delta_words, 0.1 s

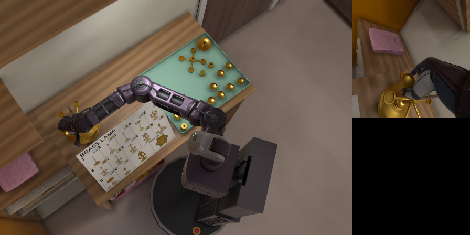R -370 1493 416, 0 100 0, -97 0 26, 21, tips 14 16 104, 13 61 106, 5 38 53, -8 36 47, -19 35 42. Base. Camera 1688, 6 95 31, 100 -6 0

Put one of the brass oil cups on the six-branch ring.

R left 39 down 11 away 14 ccw 1 close 15t501517496i502483496m500500500r500499500l500500500 B500500500
